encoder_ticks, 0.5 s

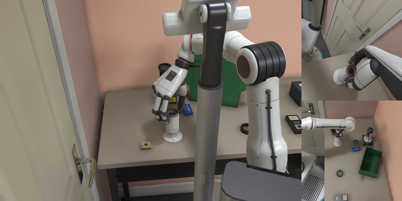R joints -40 11 99 2 103 -152, 325 373 119, 2 1 -100, -88 47 -1, 62, tips 21 25 176, 34 108 178, 9 108 178, -14 57 93, -31 56 84. Torso joints 435. Base. Camera -612 58 854, 76 33 -56, 36 -93 -5
1593,2172,3172,2066,3223,317,62,21,25,176,34,108,178,9,108,178,-14,57,93,-31,56,84,435,0,0,2048

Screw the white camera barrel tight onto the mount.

1580,2208,3129,2007,3298,235,62,21,25,176,34,108,178,9,108,178,-14,57,93,-30,56,84,435,0,0,2048
